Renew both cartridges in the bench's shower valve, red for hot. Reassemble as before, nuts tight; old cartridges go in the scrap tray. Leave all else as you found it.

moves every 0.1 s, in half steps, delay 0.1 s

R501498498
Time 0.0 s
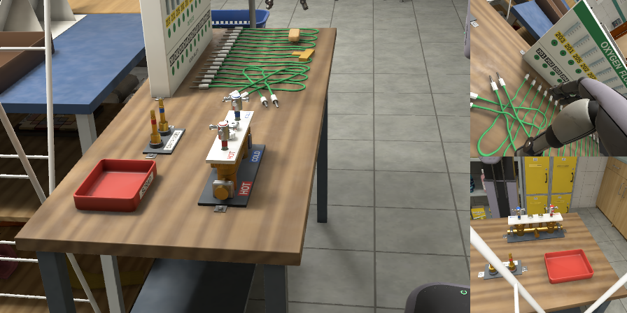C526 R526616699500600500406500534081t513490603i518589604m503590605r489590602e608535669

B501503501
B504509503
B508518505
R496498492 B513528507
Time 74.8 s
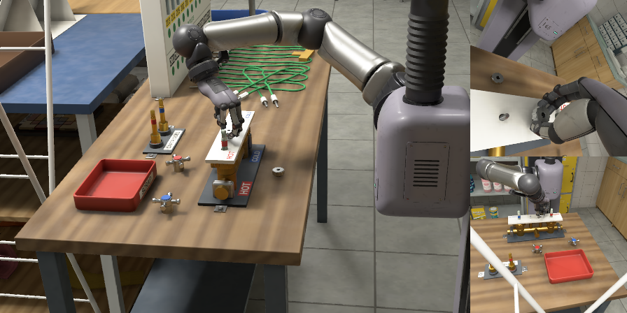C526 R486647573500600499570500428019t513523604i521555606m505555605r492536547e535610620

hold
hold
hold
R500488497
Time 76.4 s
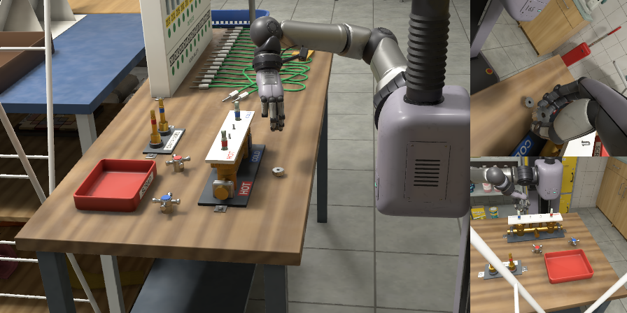C526 R513655591499600500495500400018t512523604i521554605m505555605r492536547e575628637

R519596508501520498500
R508576503
R503552500500502500500
R500530500
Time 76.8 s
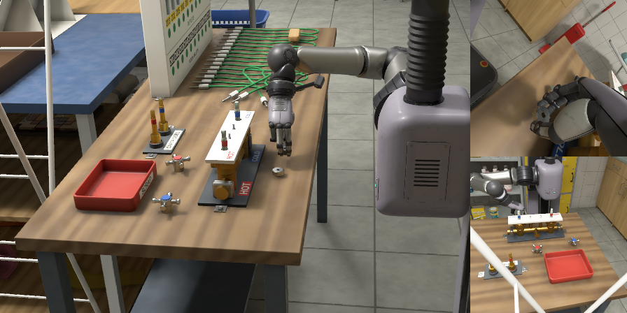C526 R516670593500600500482500402018t512524604i521554605m505555605r492537546e586640636

R498514499t501510497i498494498m500495499
R498506499t500503499i499498499m500498499
Rt500499500i500501500m500501500
Rt500498500i501502500m500502500
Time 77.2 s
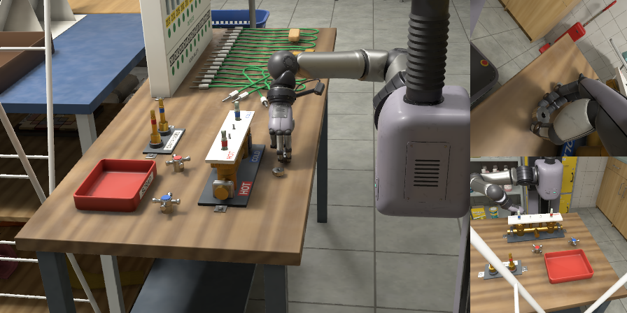C526 R516673593500600499482500402020t512522604i520555605m505555605r492537546e587641636

R500498497500498500500t500497500i500503500m500504500
Rt500496500i500504500m500505500
Rt500494500i500507500m500507500r500499504
Ri500506500m500505500
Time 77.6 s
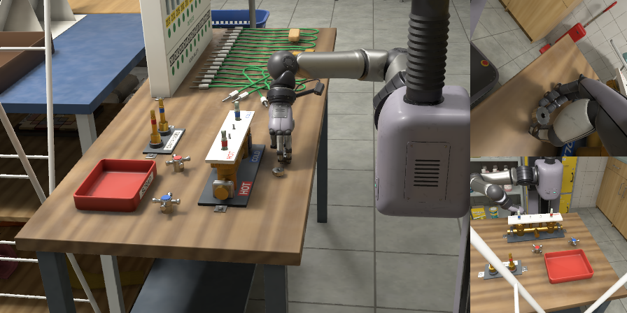C526 R516673593500600499483499401028t512519604i521559605m505559605r492537546e587641636

Rr500499504
R500498500i499501500r500499505
R500486500t501500500
R500470500r500499504
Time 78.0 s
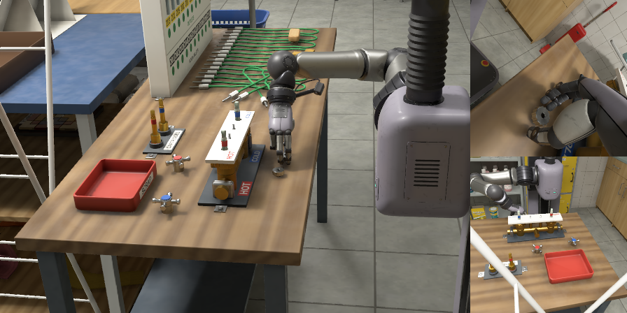C526 R516673593500600499483499401036t512515604i520563605m505563605r492535552e587641636

R500440497
R498414496502504501500t500496500i500504500m500504500
R489392492500518500500t500488500i500513500m500512500
R475384487501538498500t500483500i500517500m500517500
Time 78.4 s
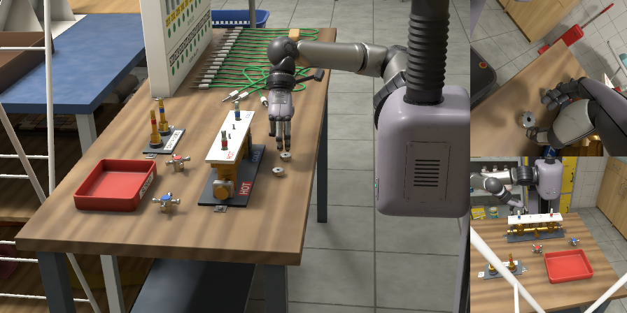C526 R516663593500600500482500402039t513514605i520565605m505566605r492534555e586639636

R452394475501574498500
R430414464501608498500
R416444456500632500500
R410470455499642502500
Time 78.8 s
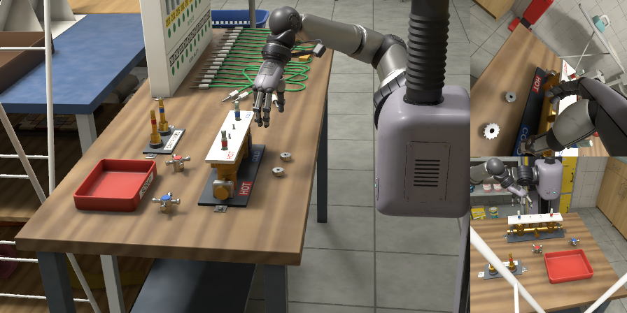C526 R508646589501600501440501420070t513498605i520580605m505581605r492534555e581632637

R408488453500644503500
R411496456500638503500e410406477
R426504462499614504500
R445510473499582504500
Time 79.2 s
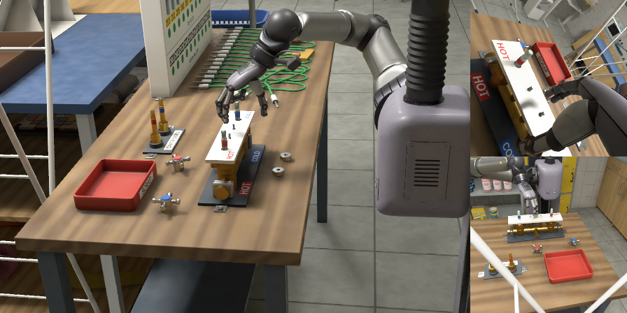C526 R493643581502600500401502489071t513498604i520581605m505581605r492534555e570619636

R469510485499548504500
hold
hold
hold
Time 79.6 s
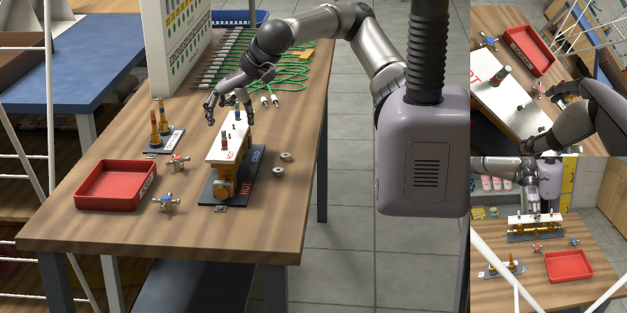C526 R487645579500600500402500518071t513498604i520581605m505581605r492534555e560611631

hold
R500512497
R500524497
R501536498
R501536498
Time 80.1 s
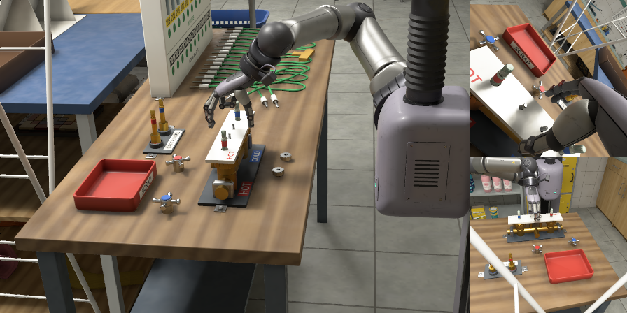C526 R487646579499600500402500518071t513498604i520581605m505581605r492534555e560611632

R501526498
hold
hold
Rt500504500i500496500m500496500
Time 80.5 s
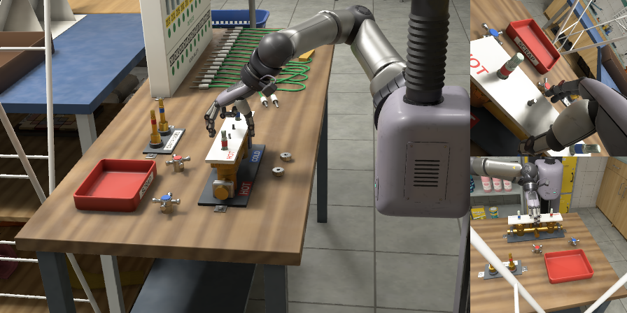C526 R487651579499600500402500518071t513498604i520581605m505581605r492534555e560613632

Rt500512500i500488500m500488500
Rt500512500
Rt500504500i500499500m500499500
Rt500509500i500498500m500498499r500500499
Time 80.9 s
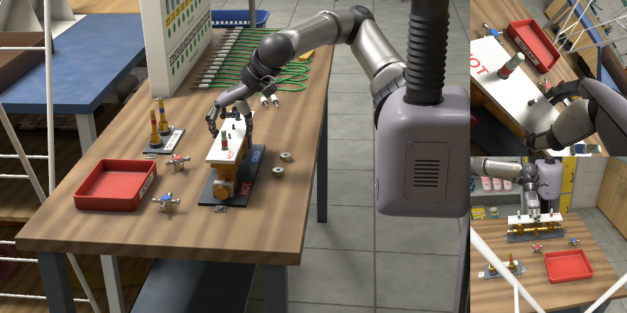C526 R487651579499600500402500518055t513505605i520573605m505573606r492534555e560613632

Rt501518499i499494500m500494499r500500497
Rt501521498i499490500m500491499
Rt501522497i499487499m500488498
Rr500500498
Rr500500498
Rr500500498
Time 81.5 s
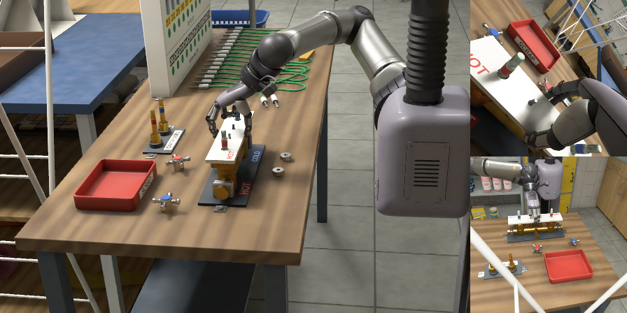C526 R487651579499600500402500518053t513507605i520573605m505573605r492534551e560613632

hold
R500496497r500500498
R500486497
R500472497
R501444498t502522497r500501498
R501420498
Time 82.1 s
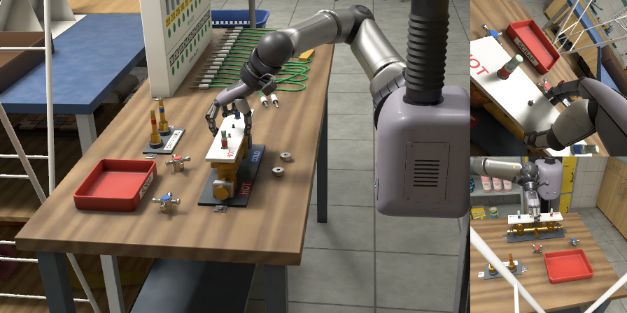C526 R487650579500600499402500518053t512507605i520572605m505573605r492534549e560612632

R500408500
R498414503
R494438518r499501499
R489462539
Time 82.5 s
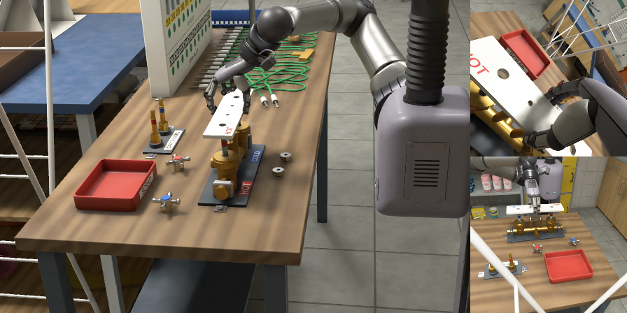C526 R487636579499600500402500518053t513507605i520572605m505572605r492535547e561607630

R480482572e517528514
R472494601e520540520
R464504625e522548521
R461516640
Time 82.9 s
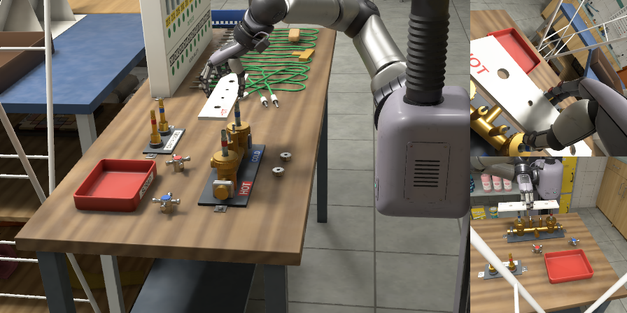C526 R484632589500600499402500518053t513507605i520572605m505572605r491536546e563610632

R459540646
R460566644
R465592630
R469606611
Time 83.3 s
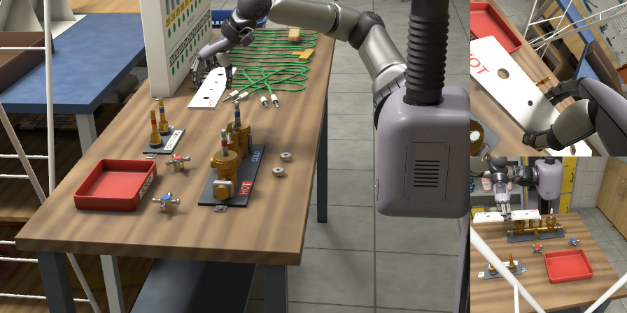C526 R477637614500600499402500518053t513507605i520572605m505572605r491536546e567618635

R477614580
R485616551
R494612525
R499602509
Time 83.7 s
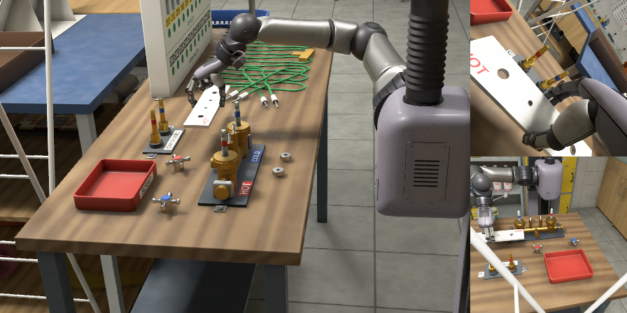C526 R473656630500600499402500518053t513507605i520572605m505572605r491536546e569625636

R501578498
R501554496
R501530496
R500514497t500517498i500491500m500492499
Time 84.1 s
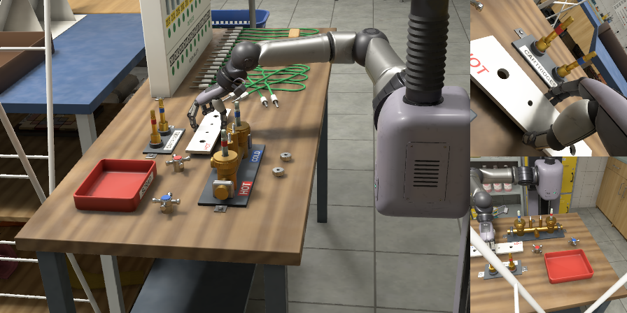C526 R472672632500600500402500518053t513507605i520572605m505572605r491536546e570628637

Rt500506500i500497500m500497500
R501500498t500499500i500501500m500501500
Rt500498500i500502500m500502500
Rt500497500i500504500m500504500
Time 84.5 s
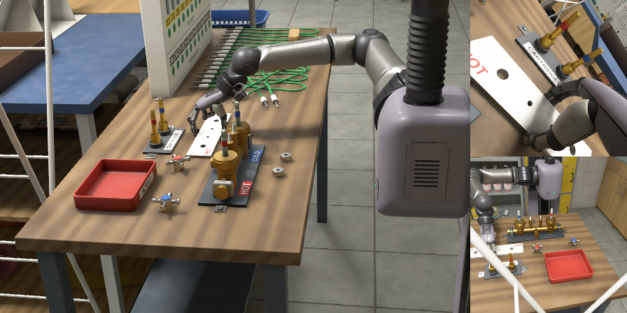C526 R472674631499600500402499518056t513505605i520573605m505573605r491536546e570629637

Rt500497500i500504500m500505500
Rt500493500i500506500m500509500r500499504
Rm500509500
Rm500507500r501499504
